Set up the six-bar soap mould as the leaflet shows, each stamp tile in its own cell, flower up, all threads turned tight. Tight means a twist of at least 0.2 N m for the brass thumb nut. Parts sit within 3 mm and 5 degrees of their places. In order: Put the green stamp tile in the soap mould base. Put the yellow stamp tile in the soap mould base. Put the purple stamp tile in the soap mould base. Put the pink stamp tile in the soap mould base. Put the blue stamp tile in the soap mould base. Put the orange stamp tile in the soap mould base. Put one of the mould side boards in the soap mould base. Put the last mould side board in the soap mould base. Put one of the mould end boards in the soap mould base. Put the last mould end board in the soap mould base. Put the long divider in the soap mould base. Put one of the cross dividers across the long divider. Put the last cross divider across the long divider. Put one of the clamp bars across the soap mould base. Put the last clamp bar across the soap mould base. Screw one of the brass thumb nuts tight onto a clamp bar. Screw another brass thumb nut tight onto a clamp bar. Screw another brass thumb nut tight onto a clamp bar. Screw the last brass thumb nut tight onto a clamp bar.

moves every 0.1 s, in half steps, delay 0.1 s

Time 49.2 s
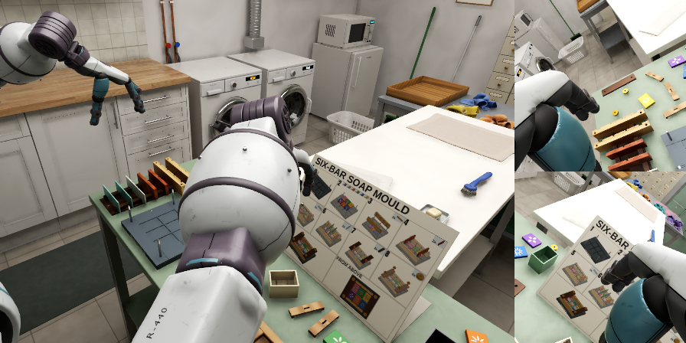C531 R521608405500600500565500576119t521486652i530630654m506630655e483576273 L403595484499600500435500424119t521514652i530370654m506370654e287586502

hold
Li499500500m500502500
Li497500500m500524498
Li494500500m500554482
Li493500499m502567454
Lm503549448
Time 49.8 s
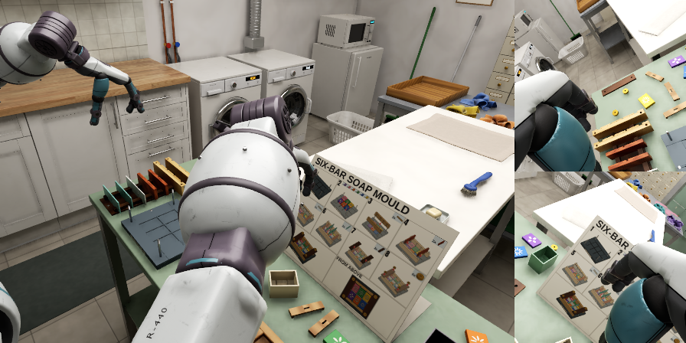C531 R521608405500600500565500576119t521486652i530630654m506630655e483576273 L403595484499600500435500424096t521514652i524372653m506424636e287586502

Lm502522462
hold
Lm500502492
Lm500500494
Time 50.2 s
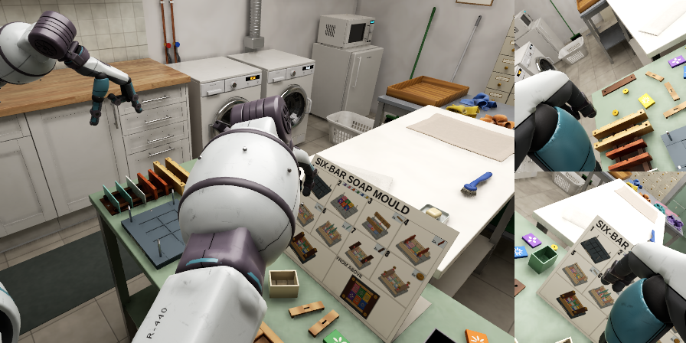C531 R521608405500600500565500576119t521486652i530630654m506630655e483576273 L403595484499600500435500424083t522514652i522375654m508445598e287586502

Ri499500500m500498500
Ri497500500m500476498
Ri494500500m501446482
Ri493500499m502433454
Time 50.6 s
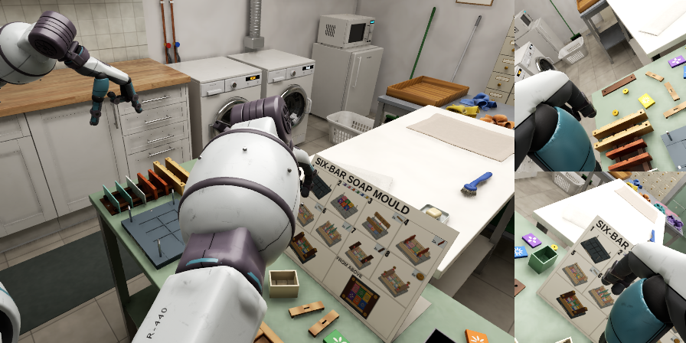C531 R521608405500600500565500576116t521486652i528629654m506616654e483576273 L403595484499600500435500424084t522514652i522375654m508445593e287586502

Rm502451448
Rm502478462
hold
Rm501498492
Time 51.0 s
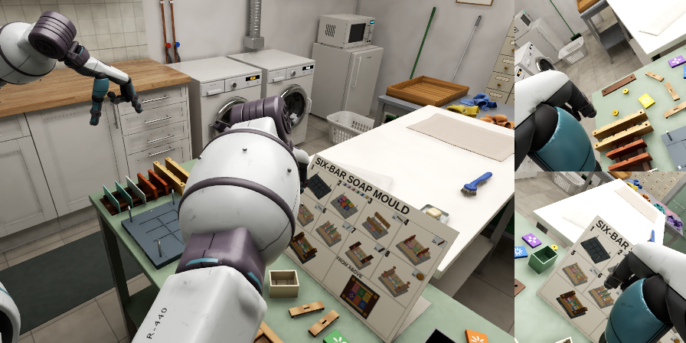C531 R521608405500600500565500576084t521486652i522626654m508555600e483576273 L403595484499600500435500424084t522514652i522375654m508445593e287586502

Ri499499500m500500494 Li499501500
R500498500t500503501i499496500 L500498500t500497501i499504500
R500496500t500507501i500493500m500500498 L500496500t500493501i500507500
R500496500t500510501i500493499 L500496500t500490501i500507499
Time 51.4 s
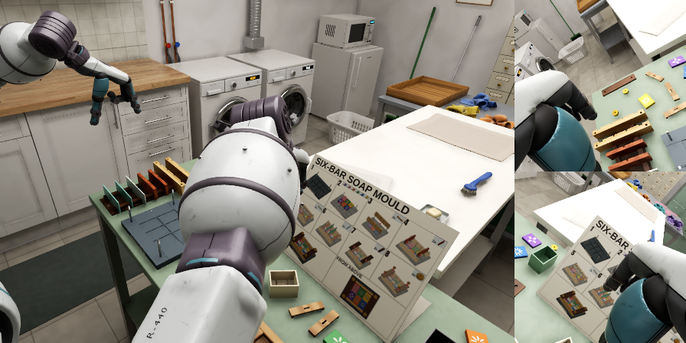C531 R521607405500600500565500576079t522488652i521619656m508555593e483576273 L403594484499600500435500424079t522512652i521381656m508445593e287586502

Rt500511501i500493499 Lt500489501i500507499
Rt500510500i500493499 L500498500t500490500i500507499
Rt500511500i500492500 Lt500489500i500508500
Rt500511500i500490500 Lt500489500i500510500
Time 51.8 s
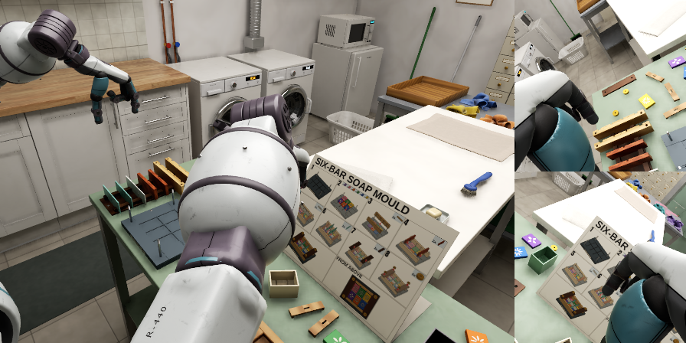C531 R521607405500600500565500576058t522503653i522609655m509554593e483576273 L403594484499600500435500424059t522497653i522391655m508445593e288586502

Rt500511500i500489500 Lt500489500i500511500
Rt500511500i500489500 Lt500489500i500511500
Rt500510500i500489500 Lt499490500i500511500
Rt500510500i501489500 Lt500490500i500505500
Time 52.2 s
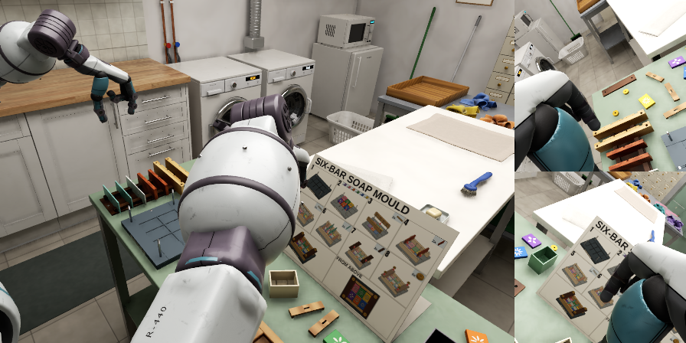C531 R521607405500600500565500576041t522514653i522597655m509554593e483576273 L403594484499600500435500424041t522486653i522403655m508445593e288586502

Rt500509500i501489500 Lt500491500i500505500 B500496502
Rt500510500i501495500 Lt501496499i501507499m500500499 B499490506
R502500498t500510500i500495500 L502500498t500502500i500501500m501500500 B498483510
Rt500501499i500496499 Lt499500500i500501500m500500501 B498476512
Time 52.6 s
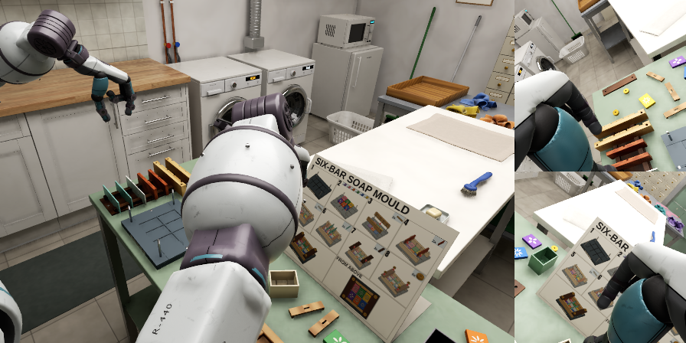C531 R521607406500600500564500577024t522526653i523587655m509554593e485576273 L403594483500600500436500423028t522477653i522410654m508445592e288586500

Rt501508498i502486498m500500497 Lt500496500i500503500m500500501 B498471514
Rt500501500i500499500m500500501 Lt501486498i502513498m500500497 B498468517
Rt500503501m500500501 Lt500498500i500499500m500501500 B498467518
Rt500501500i500502500m500500501 Lm500500501 B498468518
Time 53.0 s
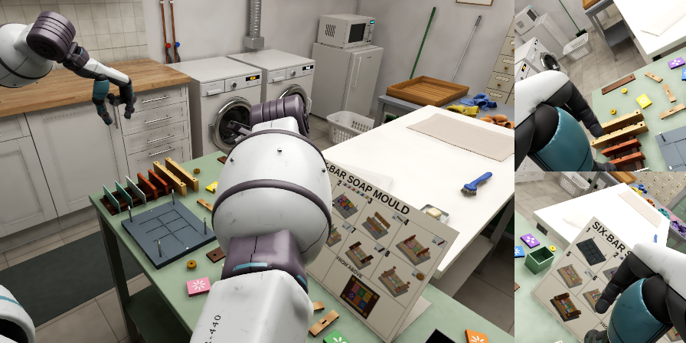C531 R529607405500600500560500580016t522531653i523581654m509554593e500576271 L406594476500600500440500420018t522470652i523417654m509446591e290586487

Rt499501500i499503500m499500500 Lm500500502 B498470516
B498473515
B498478512
B499484509
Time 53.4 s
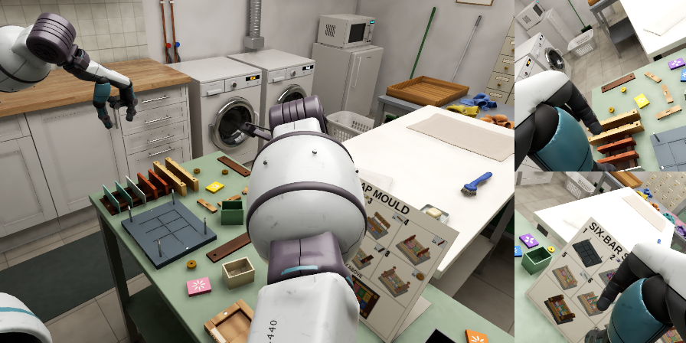C531 R533607406500600500556500583016t521532653i523583654m508554593e509576271 L408594472499600500443500417027t521475653i522409655m509446593e291586478

Rm501500500 B499491505
hold
hold
hold
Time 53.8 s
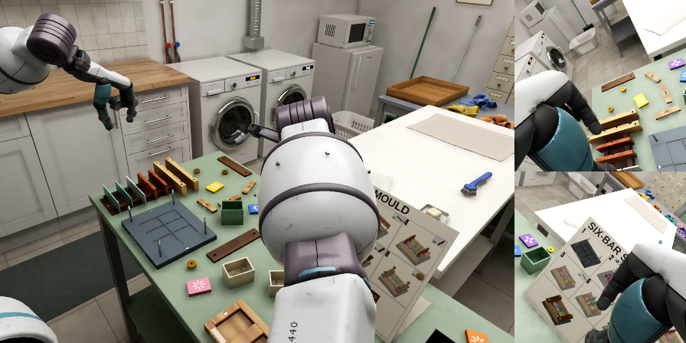C531 R535607406500600500555500583017t521532653i523584654m509554593e513576271 L409594470499600500445500417027t521475653i522409655m509446593e292586474

hold
hold
hold
hold
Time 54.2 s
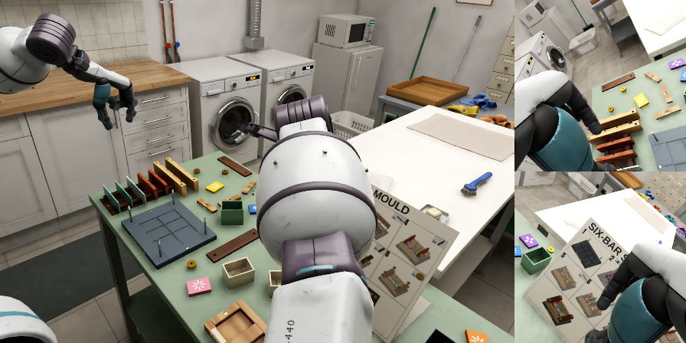C531 R535607406500600500555500583017t521532653i523584654m509554593e513576271 L409594470499600500445500417027t521475653i522409655m509446593e292586474

R500498498
R502498496
R504500494500502500500
R507500490
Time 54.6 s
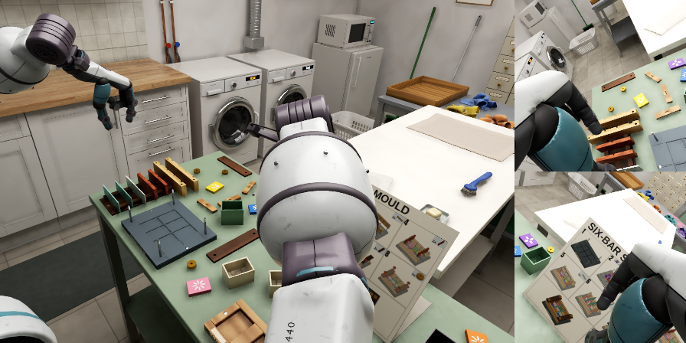C531 R535607405500600500556500583017t521532653i523584654m509554593e513576270 L409594470500600500445500417027t521475653i522409655m509446593e292586474

R509498489500502498500e495496490
R509496487500504498500e493494488
R509494485e495498488
R511496481500504498500e495502486
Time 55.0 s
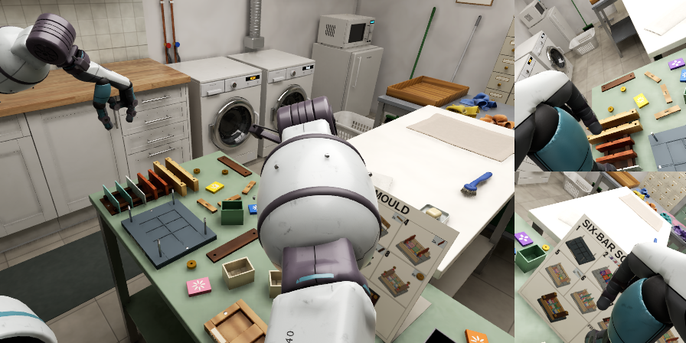C531 R537606402501600500557499582017t521532653i523584654m509554593e512576268 L408594470500600500445500417027t521475653i522409655m509446593e292586474

R513498479498504498500e493500486
R516498477498504498500e493500484
R516496475500506498500e493502482
R516494473500506498500e493502480
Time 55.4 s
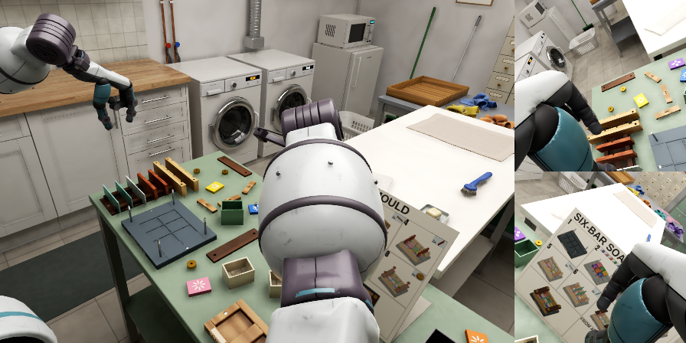C531 R541605397503600500560498580017t521532653i523584654m509554593e511577264 L409594470500600500445500417027t521475653i522409655m509446593e292586474

R516496471500506498500e491502479
R518496469500506498500e491504479
R520498467500506500500e491506477
R520498467500508500500e491504477
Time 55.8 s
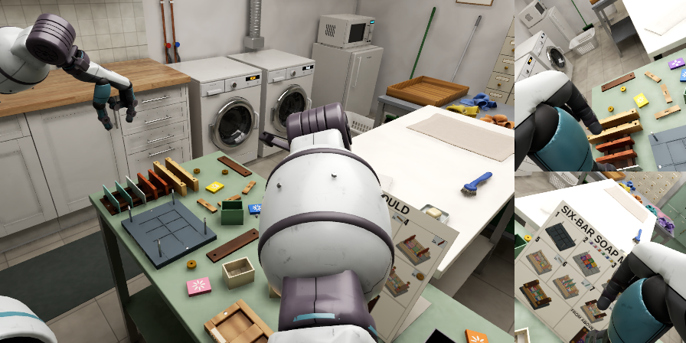C531 R544605390503600500564498577017t521532653i523584654m509554593e509578259 L409594470500600500445500417027t521475653i522409655m509446593e292586474

R518498465498508498500e491506477
R518498463498506498500e492508475
R518500463500508498500e490508473
R518502463500508498500e490510473
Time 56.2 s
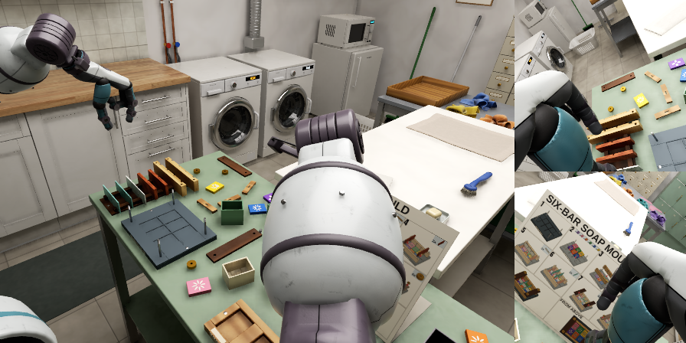C531 R548604383504600500568497574017t521532653i523584654m509554593e508580255 L409594470500600500445500417027t521475653i522409655m509446593e292586474

R519504461500508500500e490512473
R519504461500508500500e490512473
R519504461500508500500e492514475
R517506461500506500500e492516475
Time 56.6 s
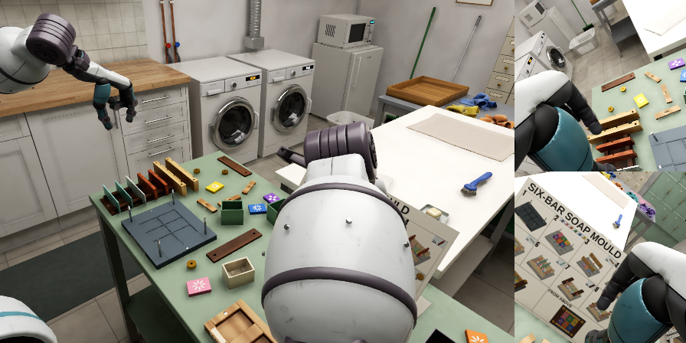C531 R552605375505600501572496569017t521532653i523584654m509554593e506583248 L409594470500600500445500417027t521475653i522409655m509446593e292586474

R516508463500506500500e492516475
R516510463500508500500e491516477
R514510465500508502500e493518480
R514512465500506502500e493520480
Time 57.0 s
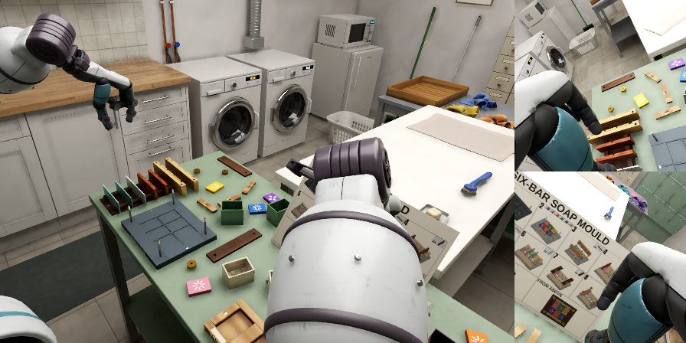C531 R556607366504600501576496565017t521532653i523584654m509554593e504587243 L409594470500600500445500417027t521475653i522409655m509446593e292586474

R514514467500506502500e493520480
R512514469500506502500e495522482
R510514471500506500500
R510516475500504500500
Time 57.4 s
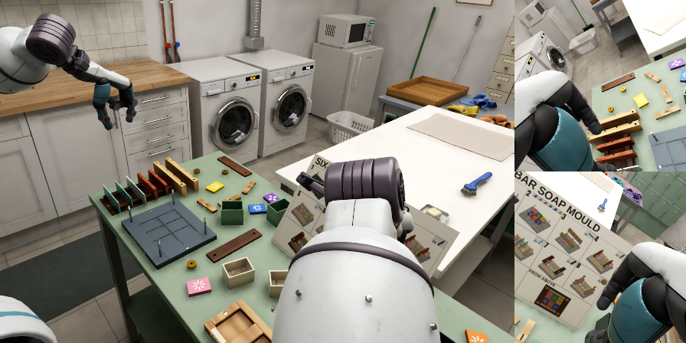C531 R559610359503600502579496562017t521532653i523584654m509554593e503593238 L409594470500600500445500417027t521475653i522409655m509446593e292586474

R508518476500504502500e499526488
R507518478500504502500e501528490
R507520480500504502500e501528490
R505520482500504502500e502528494
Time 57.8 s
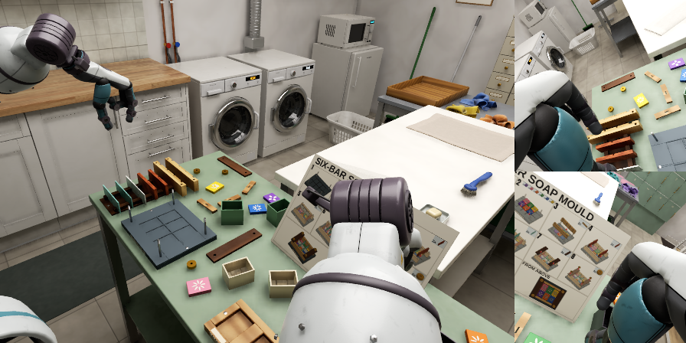C531 R561614354502600503581497559017t521532653i523584654m509554593e502599235 L409594470500600500445500417027t521475653i522409655m509446593e292586474

R503518486500502502500e502528494
R503518490500502502500e504528496
R503518492500502502500e506530498
R502518494500502502500e508530503
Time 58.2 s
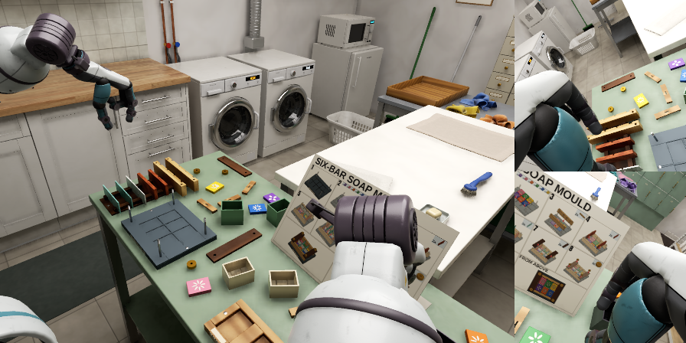C531 R562618351500600504582498557017t521532653i523584654m509554593e503605233 L409594470500600500445500417027t521475653i522409655m509446593e292586474

R502518496500502502500e508530503
R500516498500500502500e508526505
R500516502500500502500e508524505
R498516504e508520507
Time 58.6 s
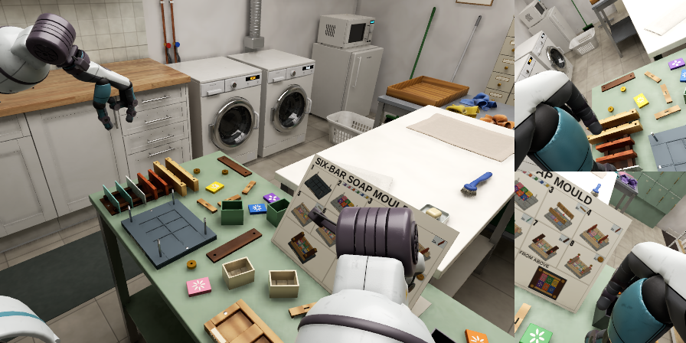C531 R562622350498600504583499556017t521532653i523584654m509554593e504612233 L409594470500600500445500417027t521475653i522409655m509446593e292586474

R498514504e508520507
R498512506500500502500e509522509
R497510508500498502500e509520509
R497510508e509516511
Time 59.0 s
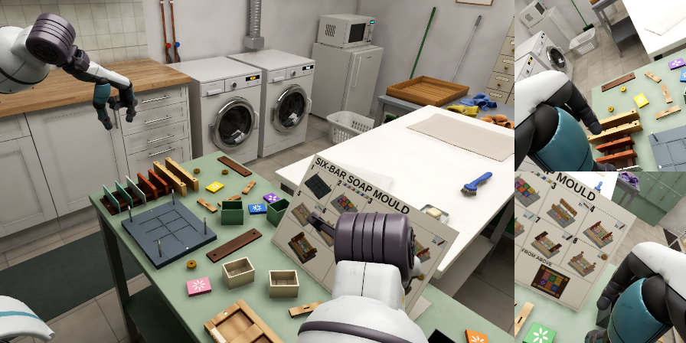C531 R561625351497600504582500557017t521532653i523584654m509554593e506617235 L409594470500600500445500417027t521475653i522409655m509446593e292586474

R497508510e509514511
R495508510498498500500e509514511
R495506512e509512511
R495506512e509512511
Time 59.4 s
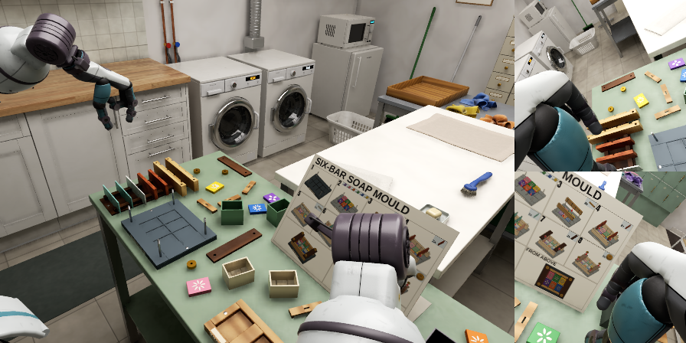C531 R561627353497600504582500558017t521532653i523584654m509554593e507619236 L409594470500600500445500417027t521475653i522409655m509446593e292586474

R495506510e509512511
R495504510498498498500e507508510
R497502512e507506508
R497502512e509506511
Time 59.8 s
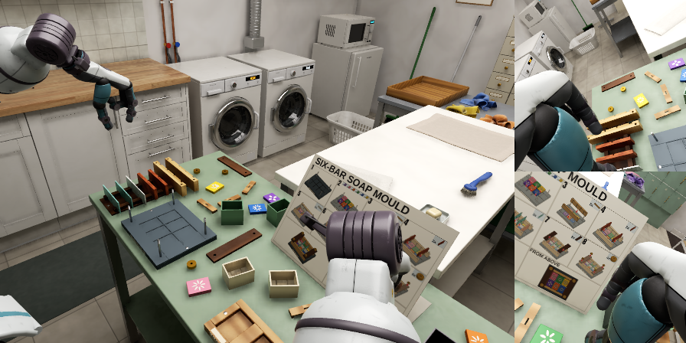C531 R560628355498600503581500558017t521532653i523584654m509554593e509621239 L409594470499600500445500417027t521475653i522409655m509446593e292586474

R495500510498498500500e507506510
R495502510e507504508
R495502510e508504507
R497498508500498498500e506502506
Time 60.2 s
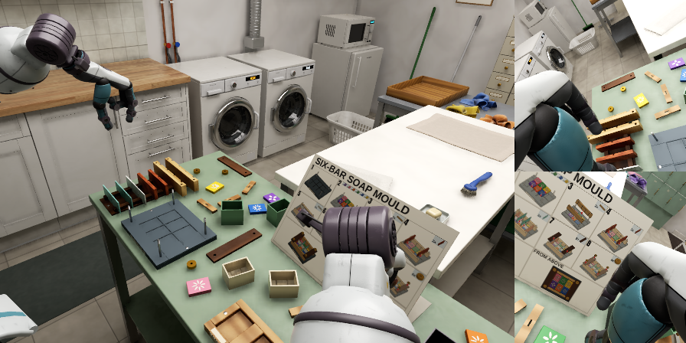C531 R559629357498600502581501559017t521532653i523584654m509554593e511622241 L409594470499600500445500417027t521475653i522409655m509446593e292586474

R497500508e506502506
R495500508498500498500e505502508
R495500508498500498500
R497498508
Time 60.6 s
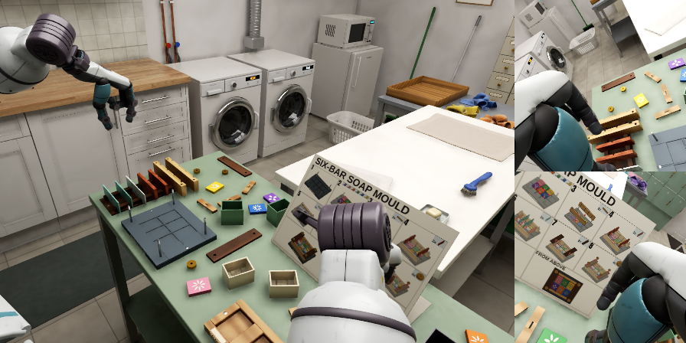C531 R558628359499600501580500560017t521532653i523584654m509554593e512623242 L409594470499600500445500417027t521475653i522409655m509446593e292586474

hold
R498500504
R498500504498498498500
hold
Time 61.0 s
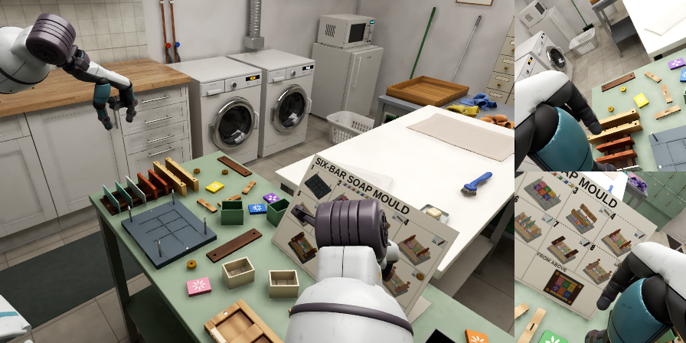C531 R558628360500600501580500560017t521532653i523584654m509554593e512623243 L409594470499600500445500417027t521475653i522409655m509446593e292586474

R500498504
hold
hold
hold
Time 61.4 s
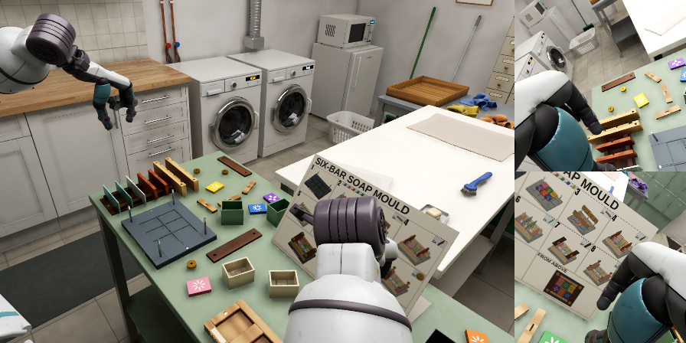C531 R558628361500600500580499561017t521532653i523584654m509554593e513623244 L409594470499600500445500417027t521475653i522409655m509446593e292586474

R498518500
R498538500
R500562500
R500580500
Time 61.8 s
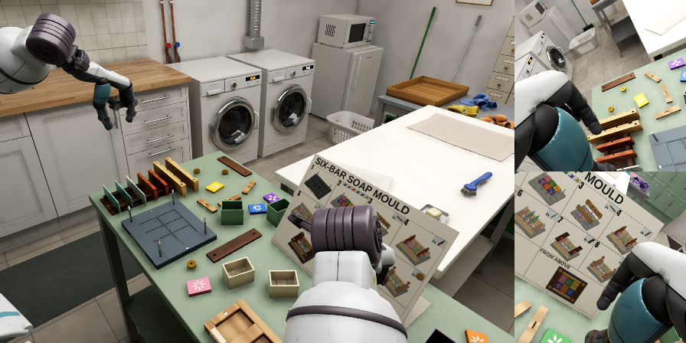C531 R558633361501600500580500561017t521532653i523584654m509554593e512623243 L409594470500600500445500417027t521475653i522409655m509446593e292586474

R500588500
R500584500
R498564500502500500500
R498542500
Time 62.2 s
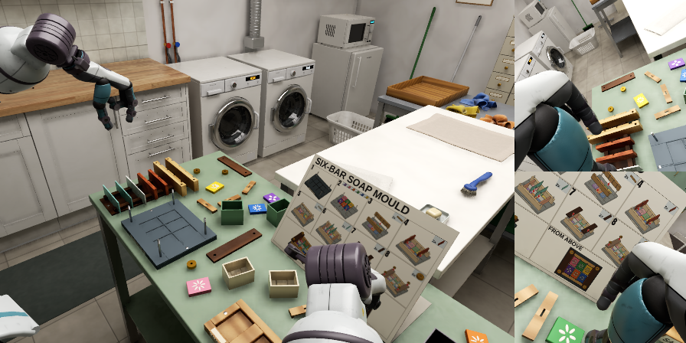C531 R558652361500600500580500560017t521532653i523584654m509554593e508623237 L409594470500600500445500417027t521475653i522409655m509446593e292586474

R500522500
hold
hold
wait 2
R496516504
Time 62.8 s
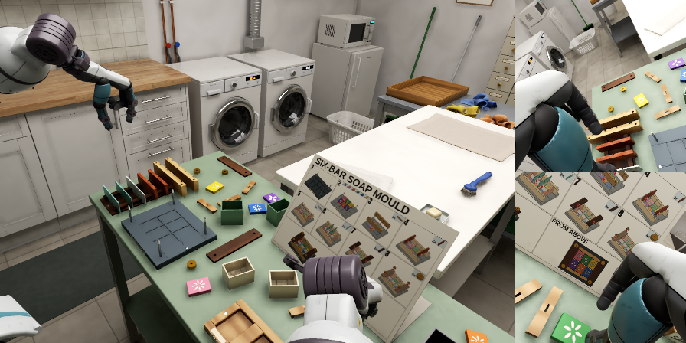C531 R558656361501600500580499560017t521532653i523584654m509554593e507623236 L409594470499600500445500417027t521475653i522409655m509446593e292586474

R493534510
R491554513
R491564515e504508502
R493556512
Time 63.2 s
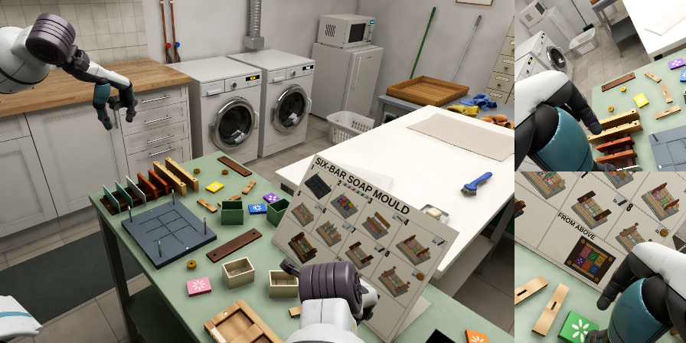C531 R556662363501600500580499560017t521532653i523584654m509554593e507623236 L409594470500600500445500417027t521475653i522409655m509446593e292586474

R498540506t500502500
R498524500t500505500i500497500
R498510498
Rt500504500
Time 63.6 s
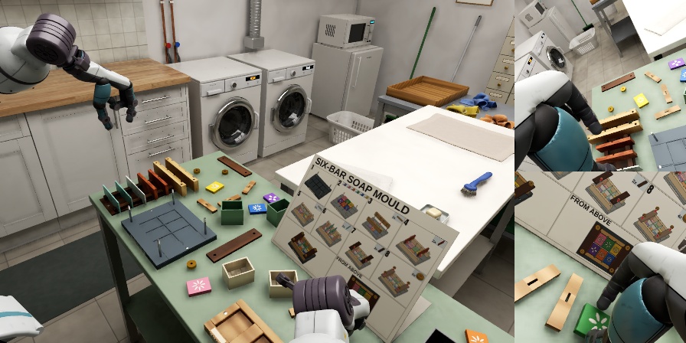C531 R555672364500600500580500560015t521534653i523584654m509554593e507624236 L409594470499600500445500417027t521475653i522409655m509446593e292586474

Rt500504500i500497500
Ri500497500
Rt500504500i500497500
Rt500504500i500501500
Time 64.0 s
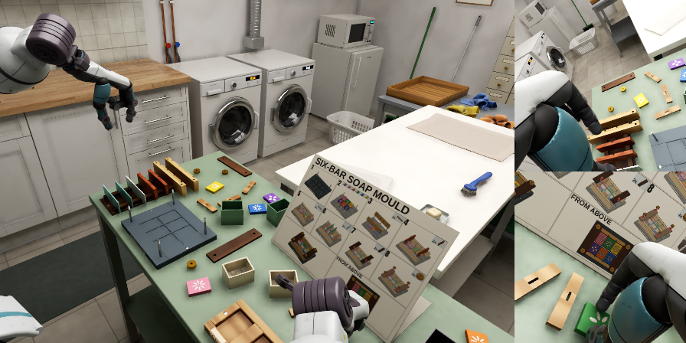C531 R555672364501600500580499560008t521539653i523580655m509554593e507624236 L409594470499600500445500417027t521475653i522409655m509446593e292586474

Rt500500499i500499500
Rt501504499i501495499m500500499
Rt501507498i501491498m500499496
R500498502t501510497i502489497
R498480504500498502500m500500496
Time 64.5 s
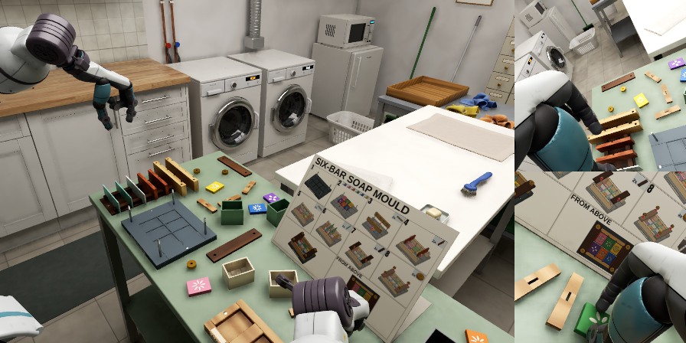C531 R555672364501600500580499560007t521539653i523580655m509554590e507624236 L409594470499600500445500417027t521475653i522409655m509446593e292586474

R489460509500496502500t501510497m500500496
R464450528500486500500m500500496
R439448550500474500500m500500496
R420454567500466500500
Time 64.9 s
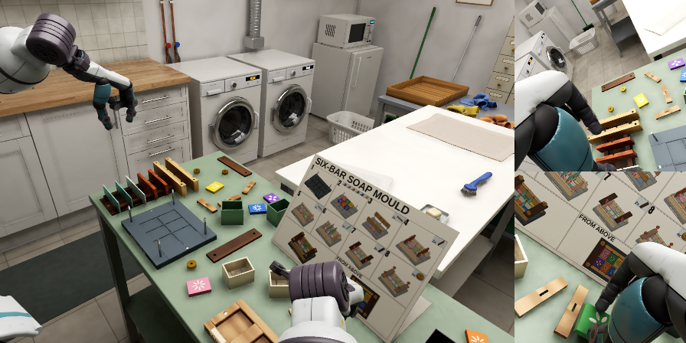C531 R550664369500600501575500567007t521539653i524580655m509554585e509624238 L409594470499600500445500417027t521475653i522409655m509446593e292586474

R411460576500462500500m500500496
R407462580500460500500
R407460578500458500500m500500496
R407462578500458502500e539498575
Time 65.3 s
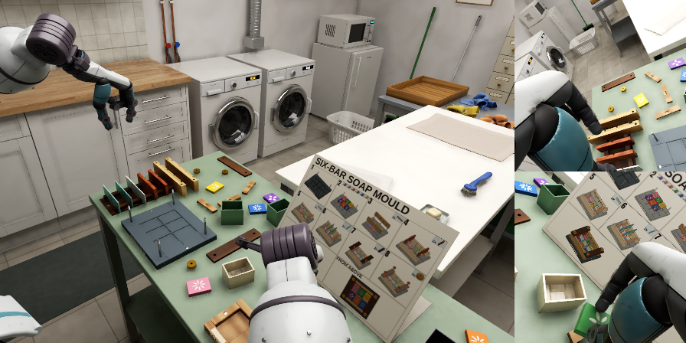C531 R528653387501600501549499587007t521539653i524580655m509554581e517625253 L409594470499600500445500417027t521475653i522409655m509446593e292586474

R407464580500460502500m500501498e539494583
R407468580500460502500e536492591
R405472580500460502500e534496594
R405478582500458500500e529492602
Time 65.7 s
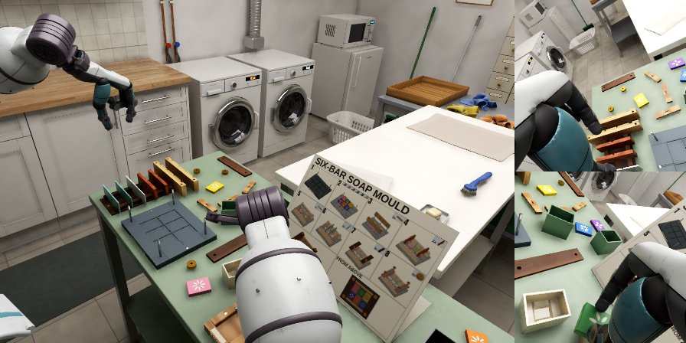C531 R510647403500600500524500597008t521539653i524580655m509555579e524624267 L409594470499600500445500417027t521475653i522409655m509446593e292586474

R403486582502458500500e525496602
R403494582502458502500e519496607
R403502582500458502500e517502611
R402504584500458502500e510502617
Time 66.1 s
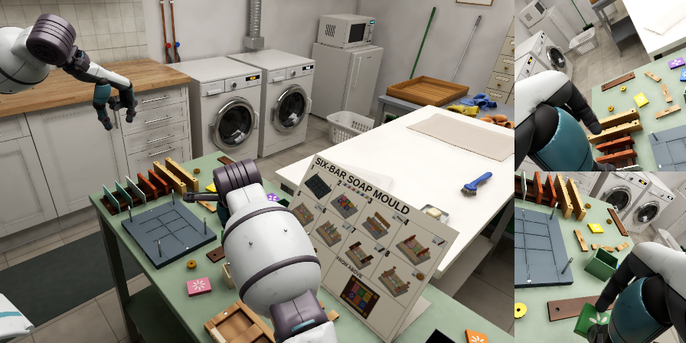C531 R486644423500600501488499599008t521539653i524580655m509555579e530622296 L409593470500600500445500417027t521475653i522409655m509446593e292586474

R403514582500460502500e505508617
R405510582502460500500e496506620
R403516580502458500500e488510625
R403516580502458502500e482514623
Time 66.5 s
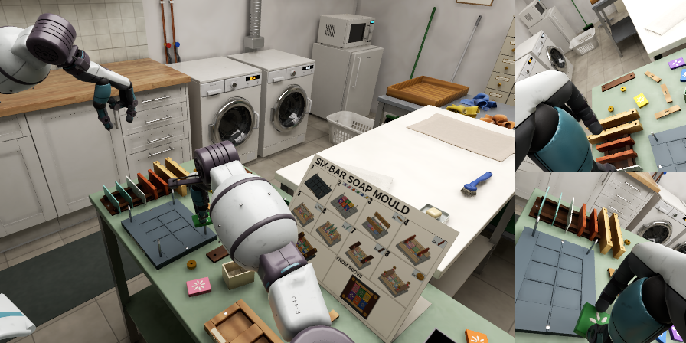C531 R467646439500600500462500592008t521539653i524580655m509555579e530623317 L409594470499600500445500417027t521475653i522409655m509446593e292586474

R407520578500460502500e476514619
R420536567500466500500e473524604
R436552554502474500500e477528575
R466556530502486500500
